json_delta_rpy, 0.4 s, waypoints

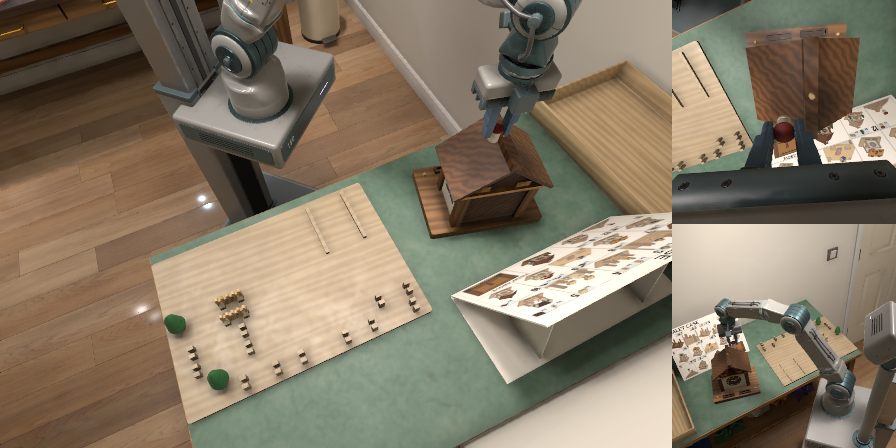R 614 -84 295, 0 -1 -100, 85 52 0, 22. Base. Camera 583 -628 841, -24 43 -87, 92 39 -6

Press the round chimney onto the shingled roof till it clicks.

{"arm": {"position": {"x": 20.9, "y": 40.7, "z": -4.8}, "grip": 0.00}}
